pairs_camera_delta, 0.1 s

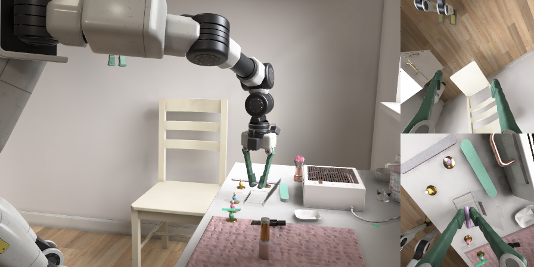R 179 156 1244, 0 98 19, 83 11 -54, 11. L -363 -305 1732, 0 98 20, -52 -17 84, 124. Camera 449, 0 -98 -19

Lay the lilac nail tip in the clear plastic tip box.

R: position x=+0 y=+7 z=+1 rotation rx=+0.0 ry=+0.1 rz=+0.0 grip=-2 | L: position x=+0 y=+0 z=+0
